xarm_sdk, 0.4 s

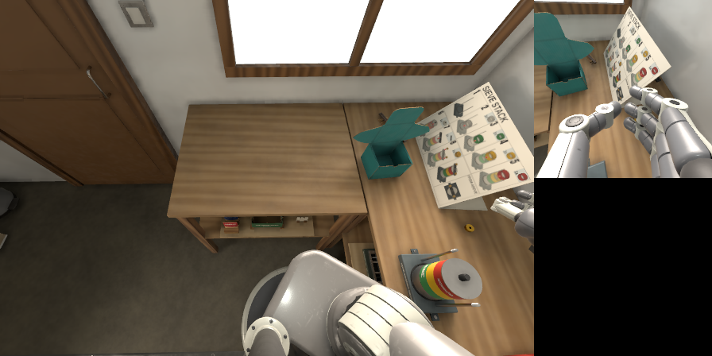R 542 -258 284, 76 13 -64, 22 -97 6, 4, tips 0 -15 176, 30 19 182, 0 13 178, -30 13 178. Base. Camera -4 190 875, 41 24 -88, 51 -86 0
arm.set_servo_cartesian([541.6, -258.0, 284.0, 174.8, -50.0, 16.6])
arm.set_gripper_position(22)
arm.move_thumb(0.0, -14.6, 175.7)
arm.move_index(30.3, 19.3, 182.3)
arm.move_middle(0.0, 12.7, 178.4)
arm.move_ring(-30.3, 12.6, 178.3)
base.move(0.0, 0.0, 0.0)

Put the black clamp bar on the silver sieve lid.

arm.set_servo_cartesian([561.9, -281.4, 257.3, 174.4, -50.1, 16.9])
arm.set_gripper_position(21)
arm.move_thumb(0.0, -14.3, 176.3)
arm.move_index(30.3, 13.5, 179.1)
arm.move_middle(0.0, 12.5, 178.4)
arm.move_ring(-30.3, 12.9, 178.8)
base.move(0.1, 0.0, 0.0)
